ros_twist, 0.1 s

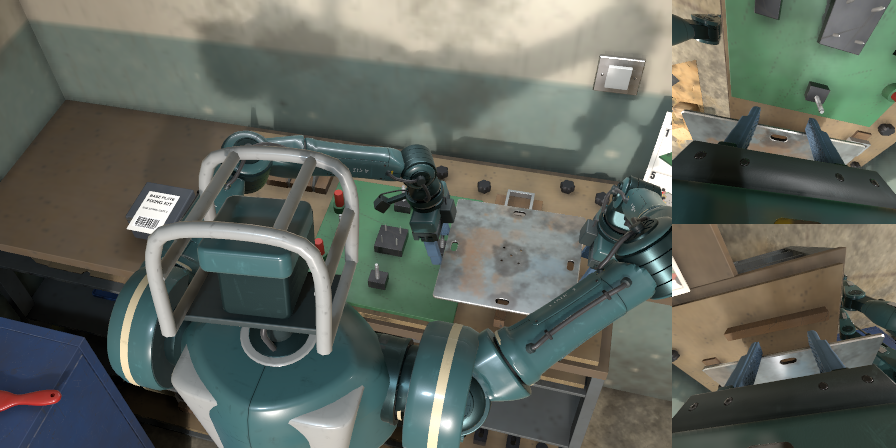R 485 -389 130, 0 24 -97, -100 -1 0, 64. L 484 -117 126, 0 -22 -98, 100 1 0, 64. Base. Camera -429 -300 1280, 60 26 -76, 30 -95 -9

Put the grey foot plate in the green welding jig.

right_twist: {linear: {x: 0.034, y: 0.174, z: 0.000}, angular: {x: 0.00, y: 0.00, z: 0.00}}
right_gripper: {position: 0.064}
left_twist: {linear: {x: 0.033, y: 0.174, z: -0.002}, angular: {x: 0.00, y: 0.00, z: 0.00}}
left_gripper: {position: 0.064}
cmd_vel: {linear: {x: 0.000, y: 0.000}, angular: {z: 0.00}}
